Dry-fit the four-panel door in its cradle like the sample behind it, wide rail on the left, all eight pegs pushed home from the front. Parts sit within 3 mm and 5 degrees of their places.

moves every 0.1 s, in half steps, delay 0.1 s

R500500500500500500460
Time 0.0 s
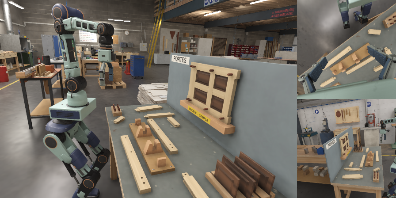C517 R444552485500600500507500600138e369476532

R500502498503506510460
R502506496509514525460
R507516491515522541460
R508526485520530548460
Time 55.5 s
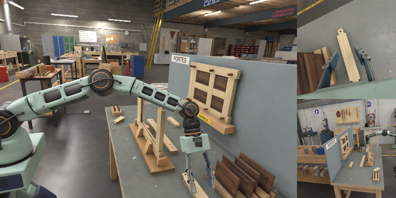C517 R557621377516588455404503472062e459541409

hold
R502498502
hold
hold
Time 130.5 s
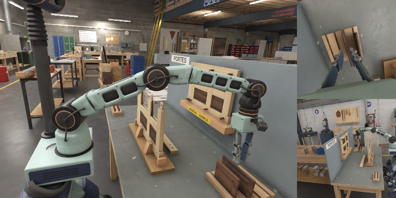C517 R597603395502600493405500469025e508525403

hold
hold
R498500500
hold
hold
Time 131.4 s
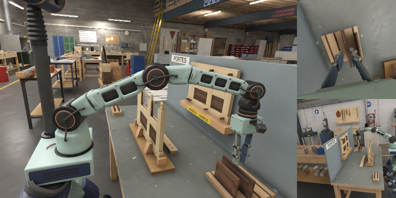C517 R597608395502600493405500469025e508525402

R501542494
R500526498
hold
R500498500500500500500
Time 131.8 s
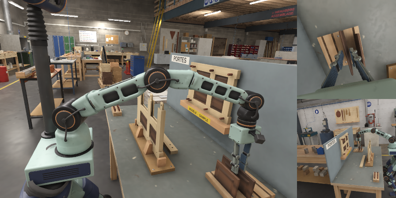C517 R597614394502600493405500469025e509526402

R500498500500500500475
hold
hold
hold
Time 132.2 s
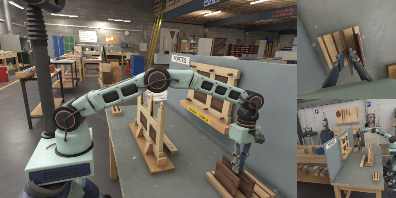C517 R597613394502600493405500469008e509526402

hold
hold
R500498500
R500484500
R500468500
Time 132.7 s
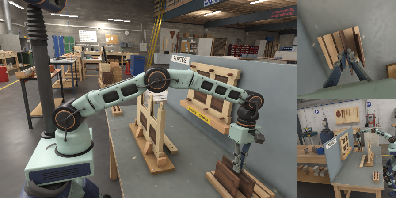C517 R597613394502600493405500469007e508526402

R500460500
R500464500
R500478500
hold
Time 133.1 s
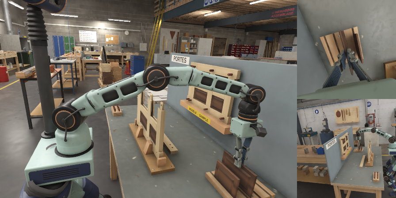C517 R597606394502600493405500469007e508524402

hold
hold
R495468513498500498500
R491438529497500494500
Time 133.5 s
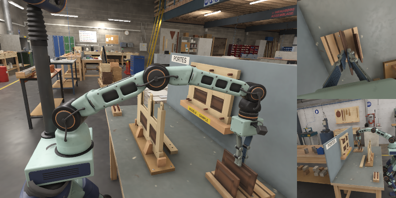C517 R597603395502600493405500469007e507523403

R483424560495500491500
R474430586495500491500
R465438599495500493500
R457444602495500494500
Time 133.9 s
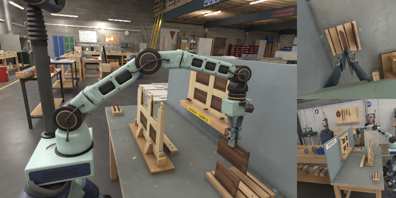C517 R591588411510599489405506469007e497508412

R451448602498500496500
R447448601498500496500
R445448597
R440450595
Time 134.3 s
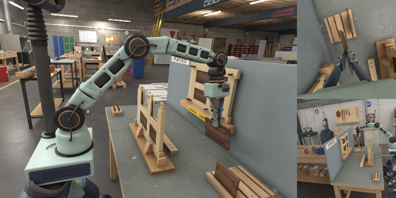C517 R579577433513598487405508468007e485498421

R436450592500502500500
R432448588
R427446585
R425444581
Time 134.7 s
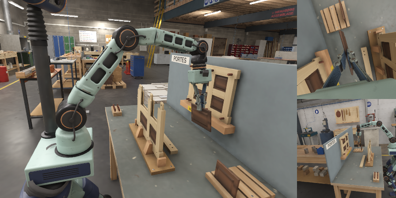C517 R564566452514598487405509469007e474491426

R420444578
R420442574502500504500
R417442568503498506500
R415442566503498506500
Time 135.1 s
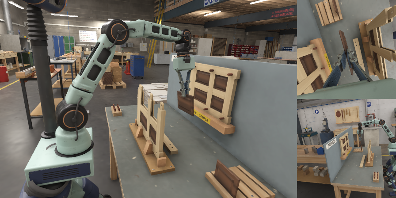C517 R546553468512599488405508469007e464486428

R411440563502500504500
R408440557503500506500
R403440551503500508500
R403442547503500508500
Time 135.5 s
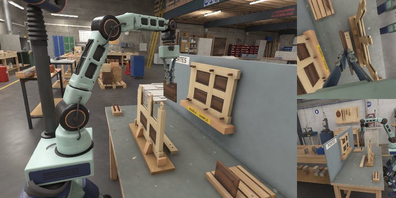C517 R526540481508599489405505469007e456483428

R400444544505500507500
R400448538505500507500
R413466528505500507500
R432488520503500508500
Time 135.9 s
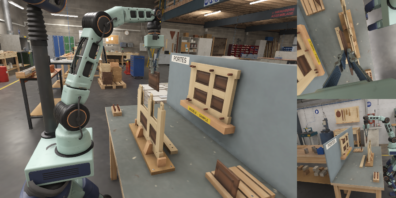C517 R505529488504600493405501469007e448480426

R465500508
R490500503
hold
hold
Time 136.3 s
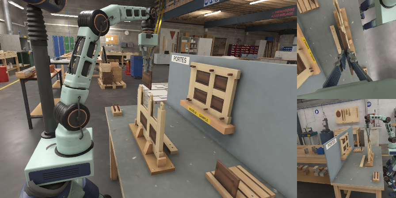C517 R500530490502600493405499469007e447480426

hold
R500516500502500500500
R500534500
R500542498
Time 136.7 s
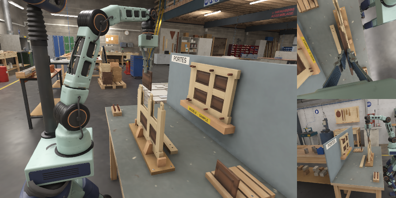C517 R500533490501600493405499469007e446479425

R500542498
R500540500
R500536500
R500522500
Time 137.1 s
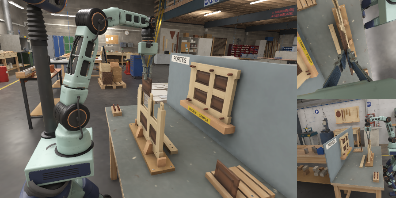C517 R500542489501600493405499469007e445479424

hold
hold
R498524500
R500550500
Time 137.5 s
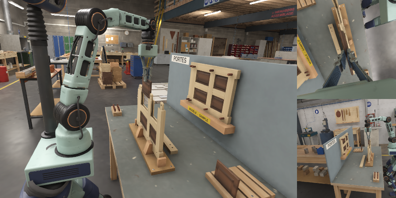C517 R500545489502600493405499469007e445479424

R500566502
R500570502
R500560500
R500544500
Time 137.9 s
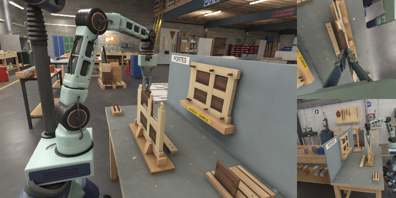C517 R500560489501600493405499469007e446479424

R500532500
R500524500
R500512500
hold
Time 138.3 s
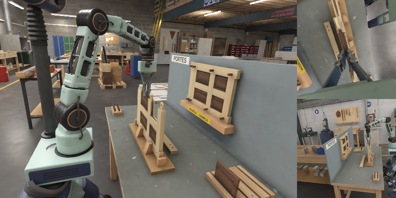C517 R500565489502600493405499469007e446479424

R500500500
hold
R500502500500500500513
hold
hold
